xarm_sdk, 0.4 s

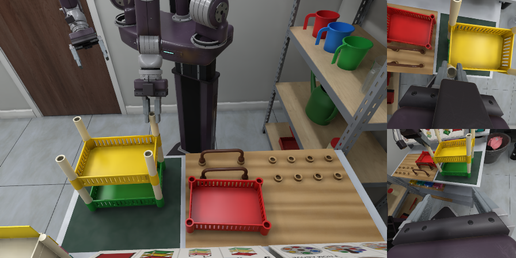R 281 -205 325, 41 70 -59, 82 -56 -10, 94. L 399 173 282, 43 22 -88, 47 -88 1, 23. Base. Camera 813 590 803, -59 -38 -71, -52 86 -3
right.set_servo_cartesian([280.8, -205.4, 324.7, -170.7, -53.6, 48.1])
right.set_gripper_position(850)
left.set_servo_cartesian([398.7, 172.7, 281.6, 179.3, -28.7, 28.6])
left.set_gripper_position(204)
base.move(0.0, 0.0, 0.0)

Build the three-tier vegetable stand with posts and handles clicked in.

right.set_servo_cartesian([279.4, -205.9, 325.1, -170.8, -53.6, 48.2])
left.set_servo_cartesian([397.3, 171.8, 264.4, 179.3, -28.7, 28.6])
left.set_gripper_position(0)
